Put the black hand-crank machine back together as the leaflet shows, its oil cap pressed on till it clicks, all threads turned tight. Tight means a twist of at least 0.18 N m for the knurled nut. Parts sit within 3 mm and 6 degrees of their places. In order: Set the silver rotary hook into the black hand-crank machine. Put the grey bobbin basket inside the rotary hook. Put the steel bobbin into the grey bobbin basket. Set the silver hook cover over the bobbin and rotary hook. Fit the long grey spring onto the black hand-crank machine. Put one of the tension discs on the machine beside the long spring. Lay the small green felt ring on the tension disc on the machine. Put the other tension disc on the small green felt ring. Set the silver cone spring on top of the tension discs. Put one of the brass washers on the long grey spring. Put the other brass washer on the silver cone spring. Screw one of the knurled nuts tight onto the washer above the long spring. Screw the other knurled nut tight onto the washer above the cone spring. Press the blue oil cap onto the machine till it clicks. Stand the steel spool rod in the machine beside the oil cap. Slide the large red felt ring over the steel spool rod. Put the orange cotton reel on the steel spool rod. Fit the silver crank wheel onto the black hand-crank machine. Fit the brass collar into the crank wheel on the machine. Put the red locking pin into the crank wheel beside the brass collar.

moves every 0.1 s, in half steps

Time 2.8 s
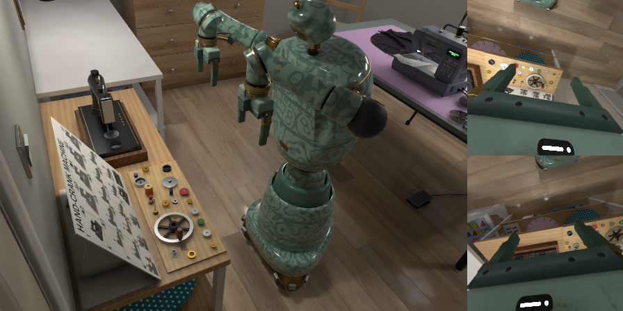C539 R484663557500600501546501411110e480626627 L521653461500600500547500412110e582613426

L502498501
R502494501 L502494501
R504482502e507480504 L502482501e510474507
R504466502499500502500e513460505 L504468502499500502500e515452515
R505454503e516450504 L505452503e516440517
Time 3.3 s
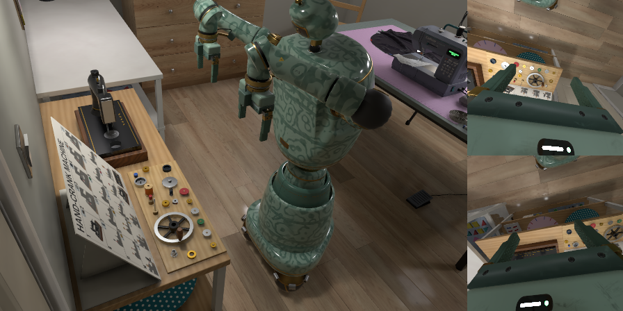C539 R484658557500600501546501411110e481622627 L522648461500600500547500412110e584608428

R505446503e517446502 L504446502e513438518
R500448500e515444501 L500448500e511440517
R500452500e515446501 L500452500e509446514
R500454500e515448501 L502454501e509448514
R502458501e512454502 L502458501e507454513
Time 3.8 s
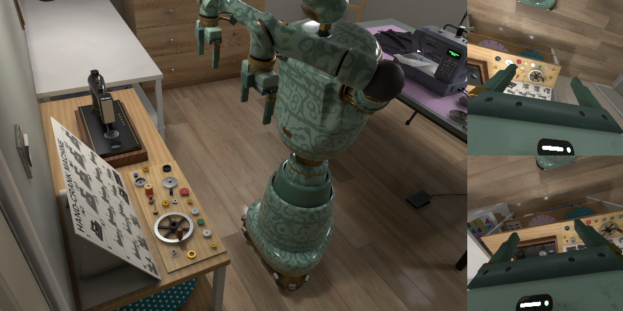C539 R485645558500600501546501411110e486607628 L522635461500600500547500412110e587592432

R500464500e511460501 L500464500e504460509
R498462499e509458500 L498462499e504458509
R501456498e512452499 L500458500e505452512
R503458499e511452501 L502460501e503454511
R500460500e511452501 L500460500e504456509
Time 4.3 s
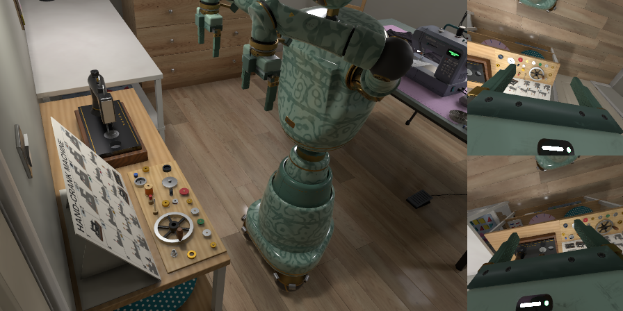C539 R485634557500600501546501411110e488595628 L522624461500600500547500412110e588580435

R498466499e509456500 L498466499e503458508
R498478499e506466501 L498476499e502466505
R500492500501500498500e503482499 Le499482502
R500498500 L500498500500500500500
hold
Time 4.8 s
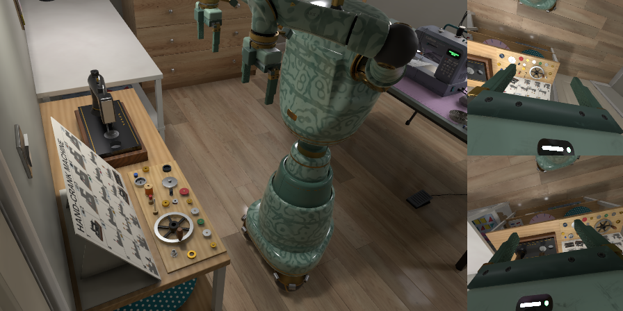C539 R484631557501600501546501411110e490588628 L521621461500600500547500412110e588573436

hold
hold
L511504501
L521512499
L537524499
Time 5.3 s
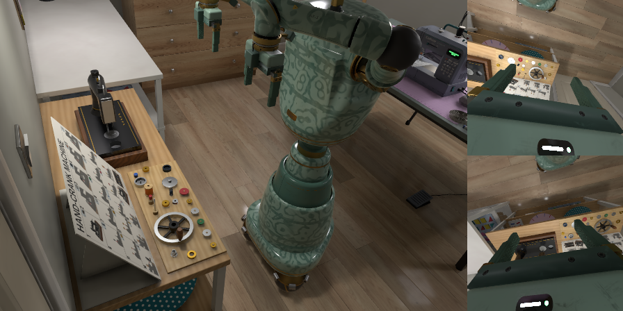C539 R484631557501600501546501411110e490588628 L524623461500600500547500412110e590574435

L553536498
L567546496
L575552498
L578556497
L578554497
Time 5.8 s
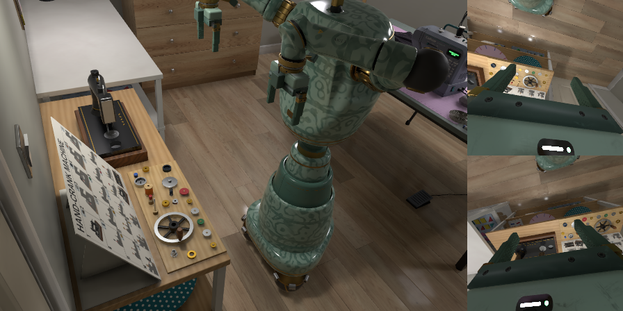C539 R484631557501600501546500411110e490588628 L543636460500600500547500412110e604582427

L571550498
L562542498
L543530500
L527518500
hold
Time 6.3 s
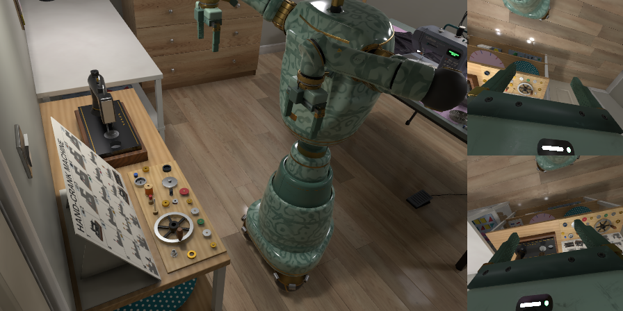C539 R484631557501600501546501411110e490588628 L555645460500600500547500412110e616590423

hold
L502498501
L502500501
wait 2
R504500497498502499500 L500498500
R505502494495502497500
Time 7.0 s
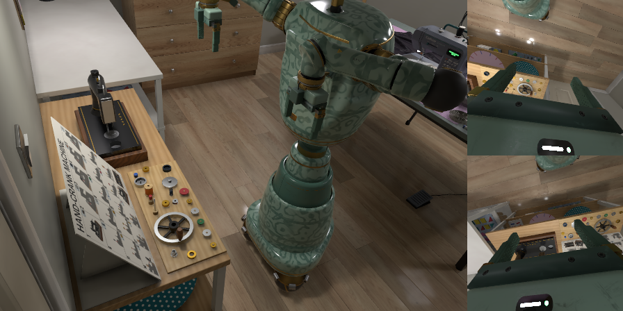C539 R484631557501600501546500411110e490588628 L555645460500600500547500412110e616590422

R505502489493502496500e500504504
R506502488491504495500e503498504
R511502483488506492500e502500505
R515502479485508490500e501504507
R518502473481510488500e501506507
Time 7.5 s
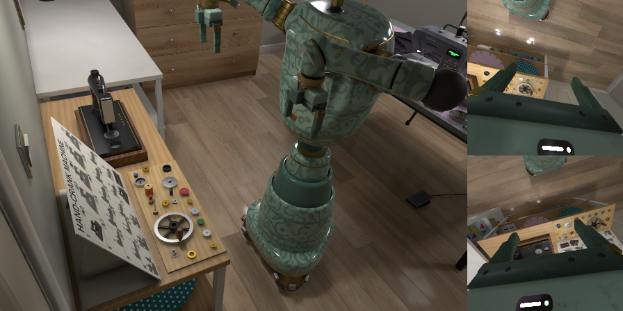C539 R487631553507599491542489410110e490589629 L555645460500600500547500412110e616590423

R518502469481512485500e501506507
R520498465478514482500e502506510
R525494461475518478500e502506510
R529490457473522475500e501510512
R531484453472524472500e500514513
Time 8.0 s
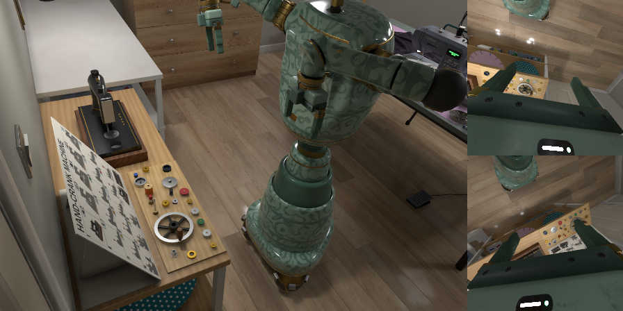C539 R493631543520593469523464410110e490591631 L555645460500600500547500412110e616590423

R530476450470528467500e502512514
R527466447468532461500e502512517
R524456445467536456500e502514517
R517448446465540450500e504512518
R510440446466544444500e504512518
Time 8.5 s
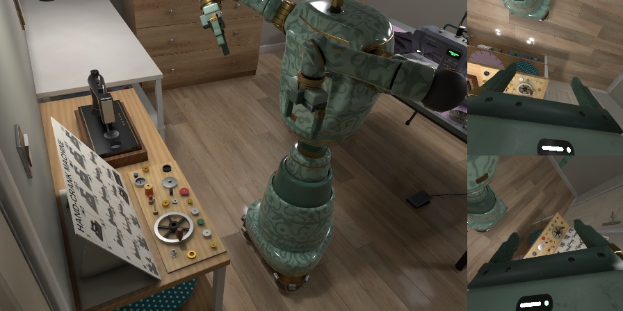C539 R499622528535568436478440423110e491594634 L555645460500600500547500412110e616590423

R497430449467546438500e504512518
R483424455466550431500e504516518
R466422462467552424500e504518518
R448422471467554420500e505514516
R427426480469556416500
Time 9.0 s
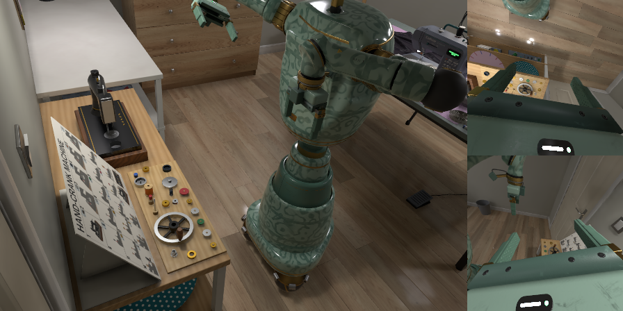C539 R492602517527523407415459466110e492597639 L555645460500600500547500412110e616590423

R409434494470558410500
R392448509467558407500
R377466524467560402500
R375484537469558399500
R389500540471550399500e503512511
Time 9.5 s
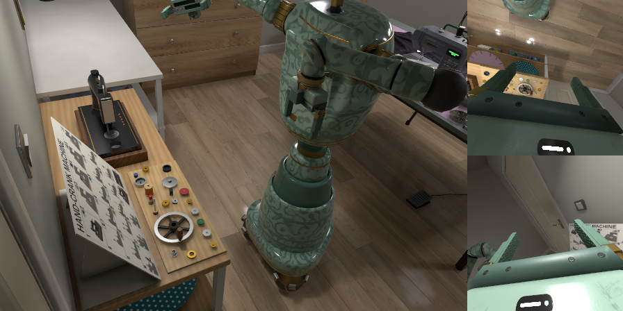C539 R463591520478493403411541518110e493600643 L555645460500600500547500412110e616590423

R413512534473538405500e500512504
R430522527478530408500e498506499
R436532528478530408500e497504496
R433550538481536402500e500500500
R430566552478546394500
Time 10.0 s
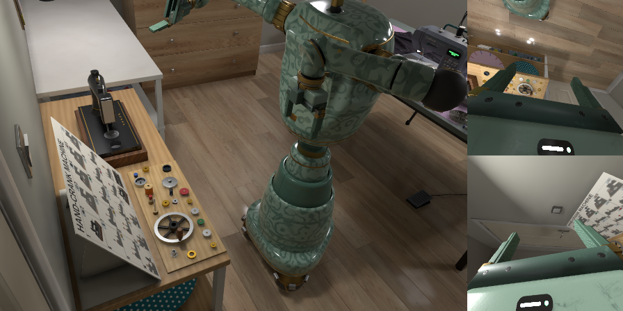C539 R443599529446509416484596521110e493601644 L555645460500600500547500412110e616590423

R440566559473550391500
R463546551462548390500
R486520536453542390500
R508498520448536392500e498494495
R521488511449534395500e496498494
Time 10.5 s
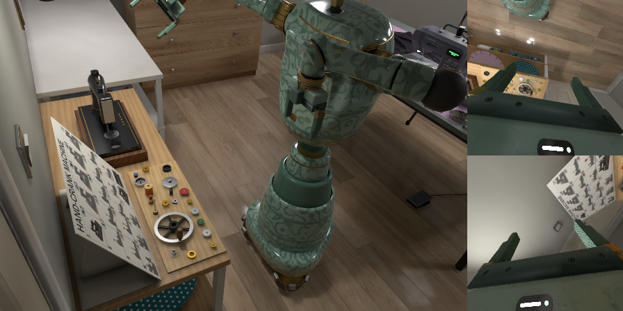C539 R435609540442543431574563476110e494600644 L555645460500600500547500412110e616590423

R531492514454534397500e497502496
R534508534468536400500e503502506
R536534561490538407500e509500514
R534550583508536423500e512502520
R532558595522532439500e512504520
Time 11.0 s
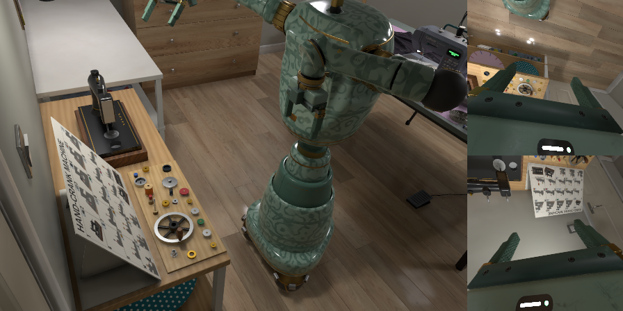C539 R443614552465570437578484439110e495601646 L555645460500600500547500412110e616590423

R530556599528530449500e512506520
R531550597529528457500e511504517
R531542593530526464500e511506517
R530534590530522468500e511504514
R529528587528520472500e512502515
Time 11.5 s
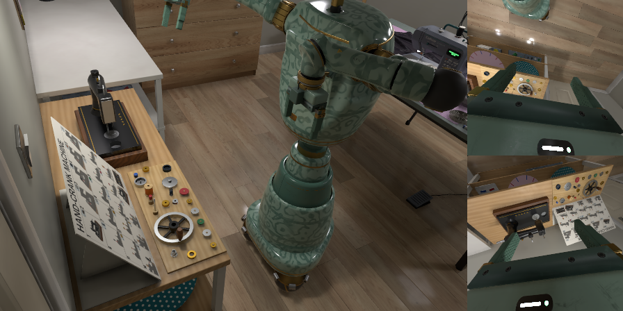C539 R452626577483592464551477417110e499603652 L555645460500600500547500412110e616590422

R526522581525520477500e512502515
R522516575523518481500e512504515
R519512568522514484500e508506511
R517510563520512488500e508508511
R514508557519510490500
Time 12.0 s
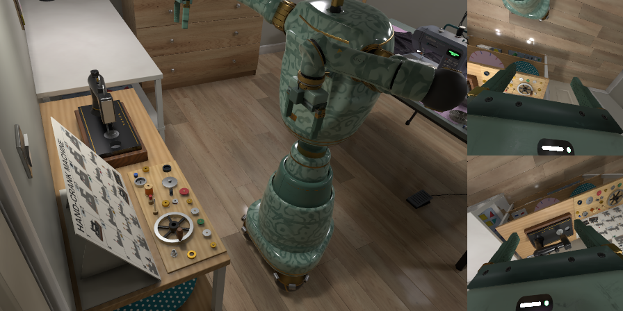C539 R457629596495599485535487407110e502604656 L555645460500600500547500412110e616590423

R510506550517510493500
R507504544514508494500
R505502539511506497500
R504502531510506498500e503510506
R505502525508504497500
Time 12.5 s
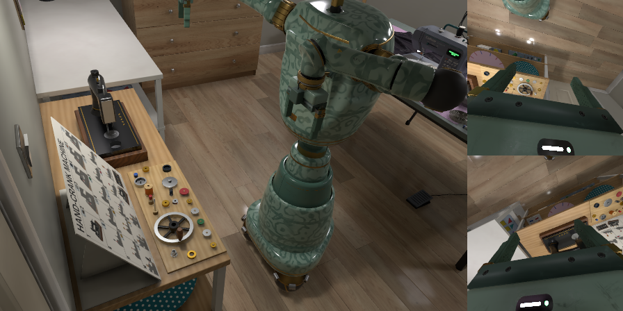C539 R459630607499600497527497404110e504605658 L555645460500600500547500412110e616590423

R502502519505502498500
R501500512504502500500
R503500508503502499500
R503498504
hold
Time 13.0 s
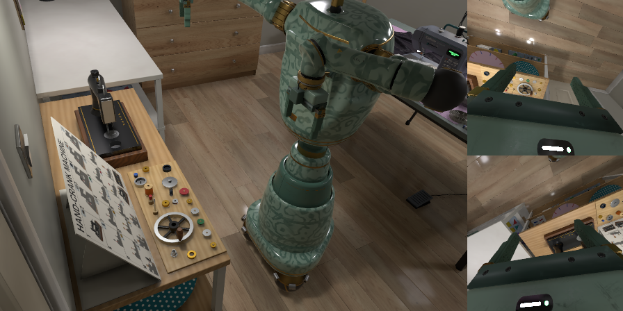C539 R459630611500600500526500403110e504605659 L555645460500600500547500412110e616590423

hold
hold
hold
B503501501
B506502502
B509504504
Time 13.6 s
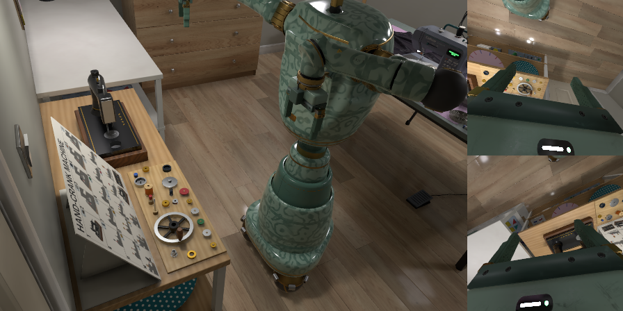C539 R458630609500600500526500403110e503605658 L554645459500600500547500412110e616590422

B511505505
B514506506
B517507507
B520509508
B522510509
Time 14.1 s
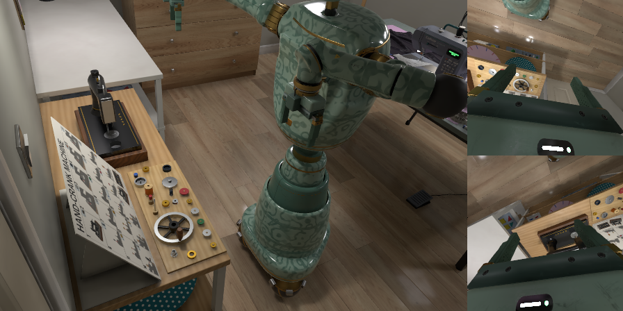C539 R451631598500600500529500404110e495605648 L551645450500600500550500413110e614590415

B524510510
B525511511
B527512511
B529513512
B530513512
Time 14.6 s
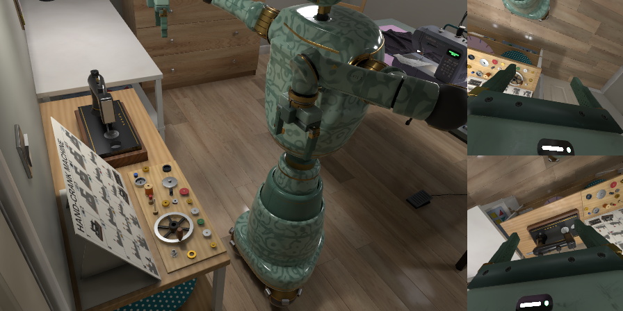C539 R440630579500600500533500405110e482605632 L546645436500600500553500415110e610590404

B530513513
B531513513
B532514513
B532514513
B531514513
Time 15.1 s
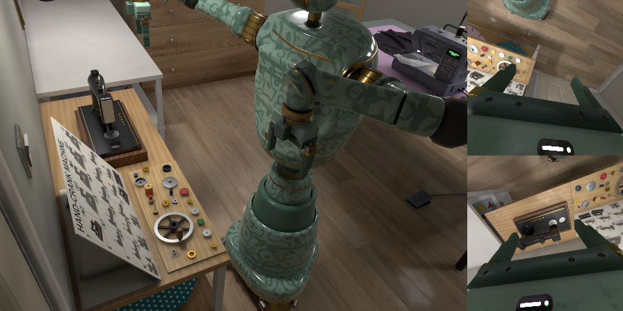C539 R427630557500600500537500407110e468605612 L540645419500600500557500418110e606590390

B530513512
B529512512
B528512512
B527512512
B526511510
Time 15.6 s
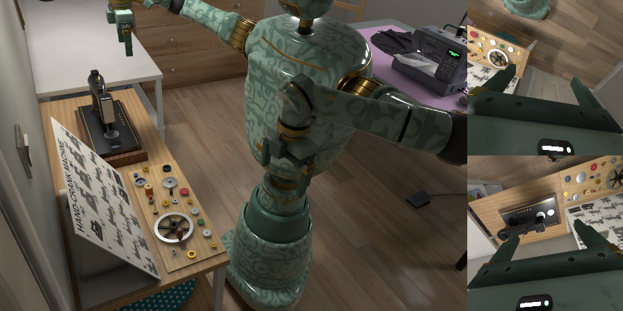C539 R417630536500600500541500409110e455605593 L536645403500600500561500421110e603590378

B524510509
B521509509
B519508508
B517507507
B514506506
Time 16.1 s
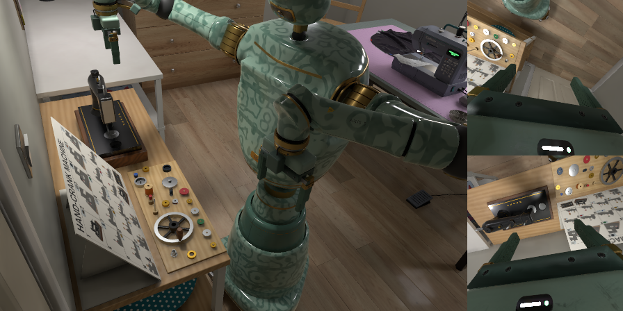C539 R411630522500600500544500410110e446605579 L533645392500600500563500422110e601590368

B511505505
B508504503
B505502502
hold
hold
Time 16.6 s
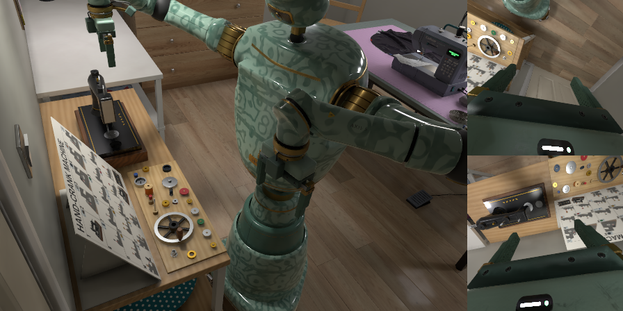C539 R409630517500600500545500411110e443605574 L533645389500600500564500423110e600590365

hold
hold
hold
E499501
E484509
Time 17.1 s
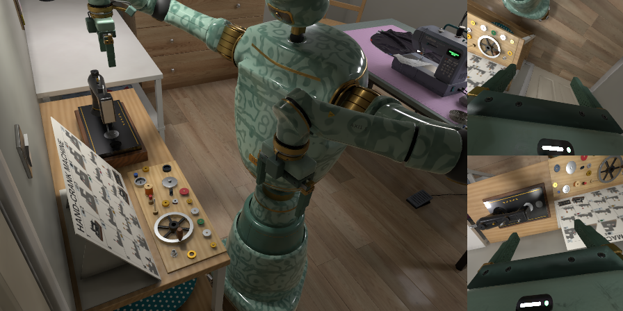C539 R409630518500600500545500411110e443605574 L533645389500600500564500423110e600590365

E456523
E423540
E401552
E399553
E417544
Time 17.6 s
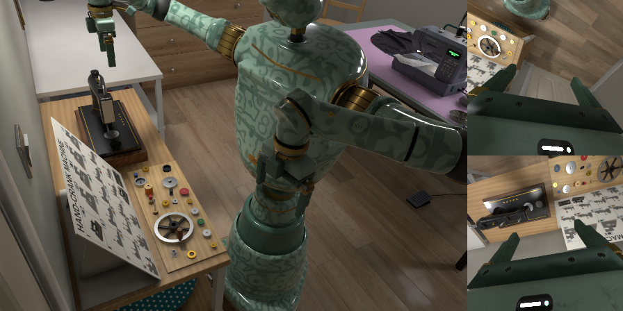C539 R409630518500600500545500411110e443605574 L533645389500600500564500423110e600590365

hold
hold
hold
hold
hold
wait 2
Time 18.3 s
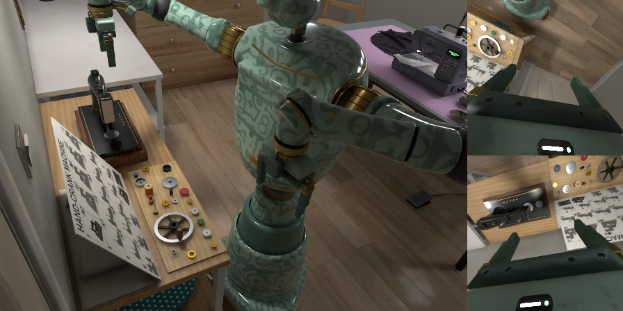C539 R409630518500600500545500411110e443605574 L533645389500600500564500423110e600590365

R503510496500504500500
R505526491500510500492
R512548483502518502500
R517570476502526502485e505514509
R520586470500532502500
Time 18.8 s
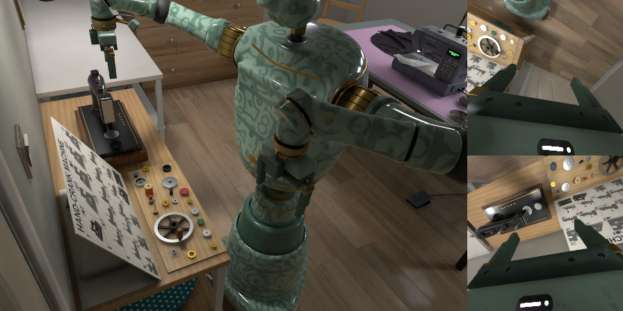C539 R411641514499600501533501406110e443608575 L533645389500600500564500423110e600590365

R520592468499536504478
R521598466499536504500
R521598464500536502479
R523598465500536502500
R523598467499536504493
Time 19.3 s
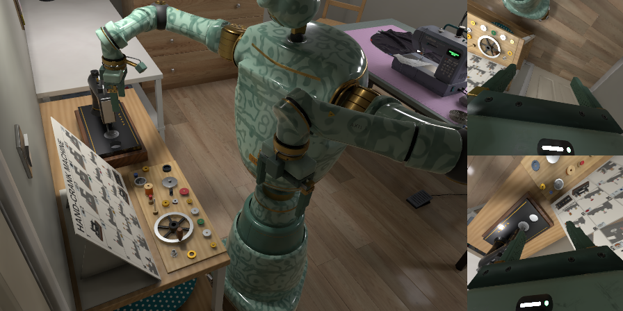C539 R417666506497600503500503400081e441613573 L533645389500600500564500423110e600590365

R523598467499538504500
R523598465499538504493
R521598464499536504500
R523600465497536504493
R523600465497538504500
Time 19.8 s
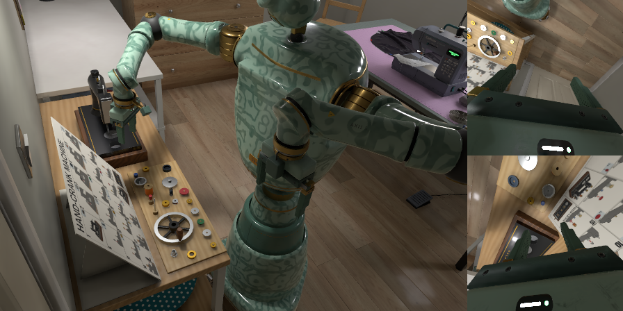C539 R422690497494600505470503405060e437620563 L533645389500600500564500423110e600590365

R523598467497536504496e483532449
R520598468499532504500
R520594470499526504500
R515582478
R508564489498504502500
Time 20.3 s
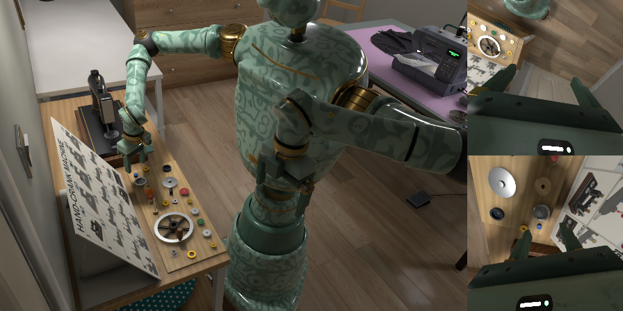C539 R428718489492599506445501417056e433631550 L533645389500600500564500423110e600590365

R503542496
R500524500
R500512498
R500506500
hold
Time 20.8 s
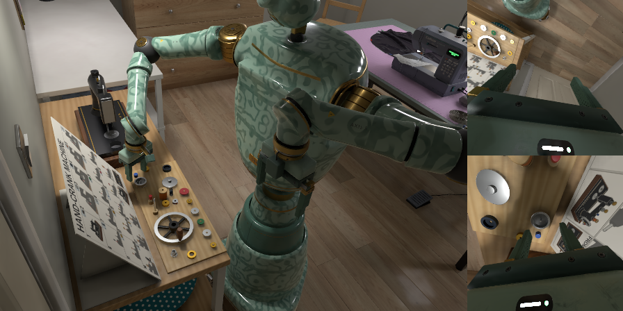C539 R428725488492599506445500417056e434634548 L533645389500600500564500423110e600590365

hold
hold
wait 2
R508506501
R514514502
R514520504
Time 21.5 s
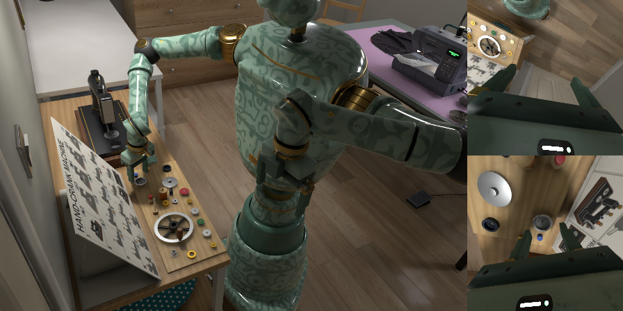C539 R430727489492599505445500417056e434635548 L533645389500600500564500423110e600590365

R510522503
R506518503
R502512500
hold
R500502500
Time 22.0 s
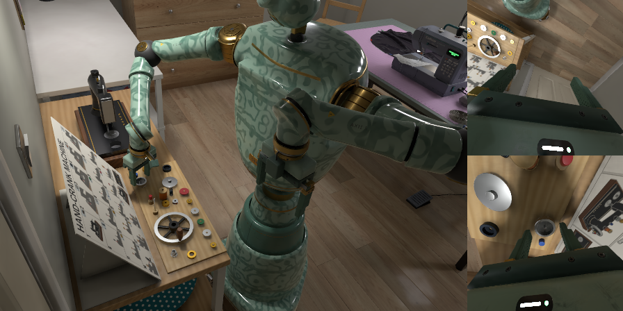C539 R431730489492599505445500417056e434637547 L533645389500600500564500423110e600590365

hold
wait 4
R500506502
R500512502
R502512500
R502506500
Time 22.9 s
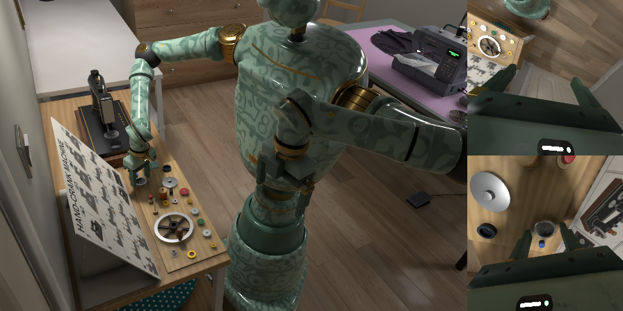C539 R431732489492599505445500417056e434638547 L533645389500600500564500423110e600590365

R500504500
hold
hold
R502500502500500500478
hold
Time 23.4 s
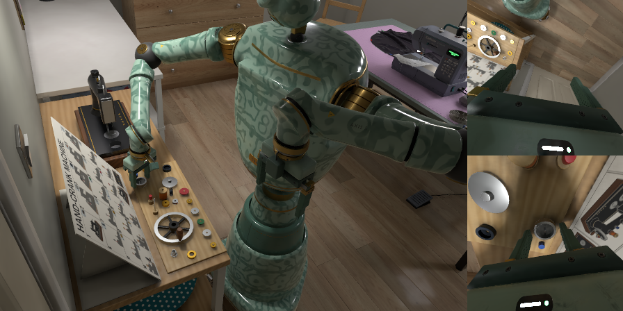C539 R431733489492599505445500417055e435639547 L533645389500600500564500423110e600590365

hold
hold
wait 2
R500486500
R500470500
R500442500500502500500
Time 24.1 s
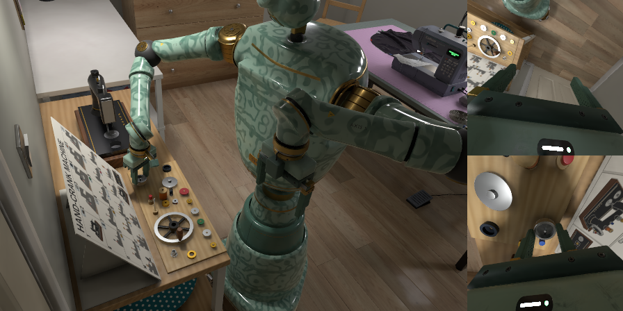C539 R431729489492599505445500417042e434637548 L533645389500600500564500423110e600590365

R497420504
R487412519500504500500
R473420537
R452446558502504500500
R438474574502504500500
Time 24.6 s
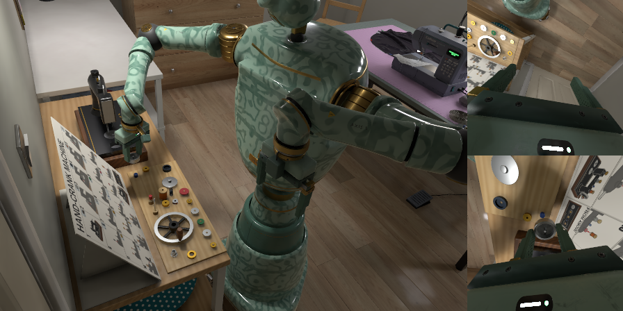C539 R423710498492599506442500419042e436627559 L533645389500600500564500423110e600590365

R430492584500504500500
R430494586500504500500
R432494584500504502500
R435498580502504502500
R447510566
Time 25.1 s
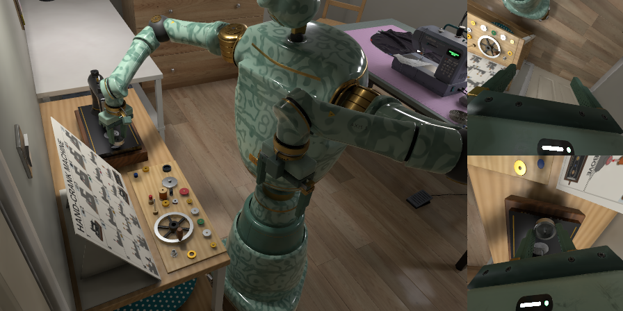C539 R406710520492599506439500421042e442624573 L533645390500600500564500423110e601590365

R462520545500502500500
R480524526
R493518509e497498496
R500512502
R500504498
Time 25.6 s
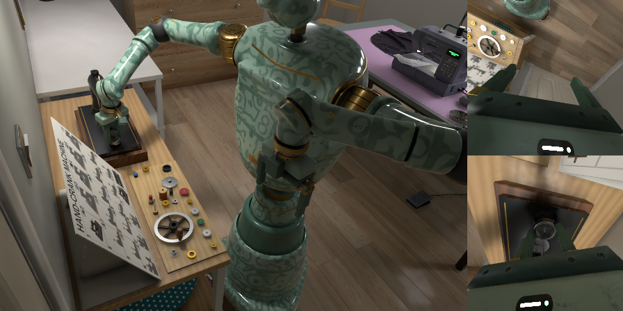C539 R402715525492600506438500421042e442624573 L533645389500600500564500423110e600590365

R502502500
hold
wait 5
R502504498
R504508499
R504510501
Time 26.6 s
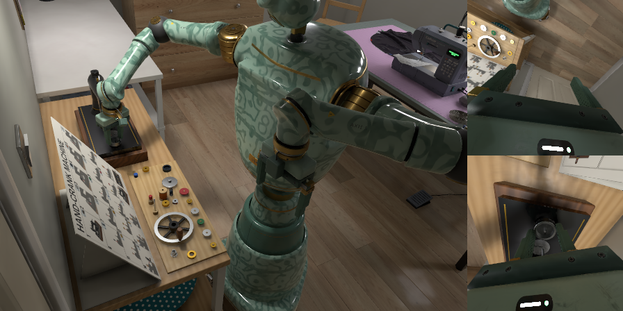C539 R402716525492600506438500421042e442625573 L533645389500600500564500423110e600590365

R502510500
R500512500
R502512500
R502510500
R500508500
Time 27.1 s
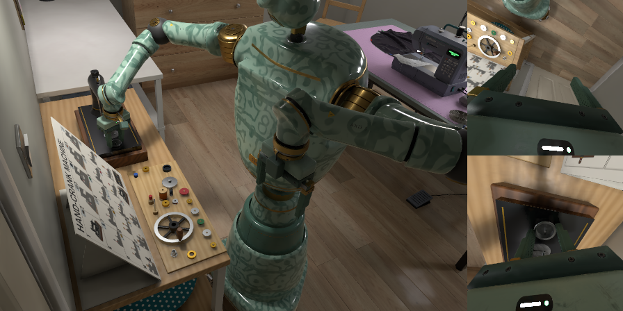C539 R403719525492600506438500421042e441626572 L533645389500600500564500423110e600590365

hold
hold
R500500500500500500510
R500500500500500500508
hold
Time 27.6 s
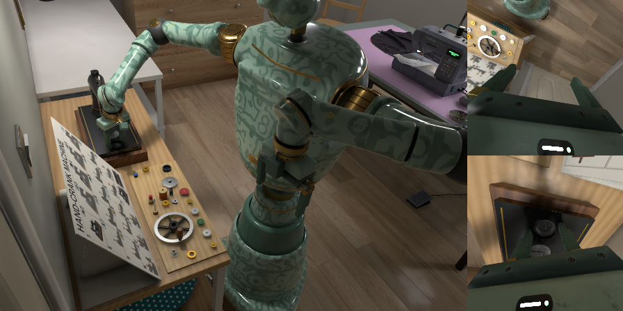C539 R402720525493600507438501421050e441626571 L533645389500600500564500423110e600590365

hold
R500500500500500502506
hold
R506496501500498500497
R525486495500494500500
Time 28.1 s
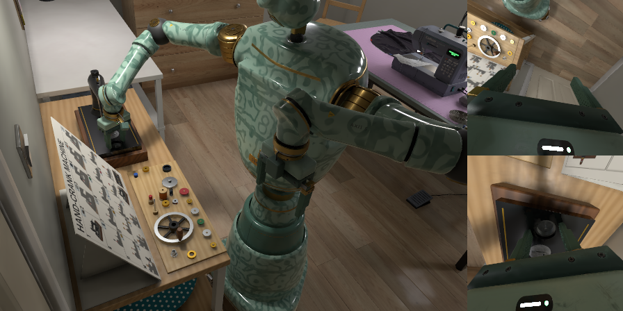C539 R403719524492599507439500421054e441626571 L533645389500600500564500423110e600590365

R548476486500488500500
R576484478500486500500
R593502472500486500495
R601512471500484500500
R601512471500484498500
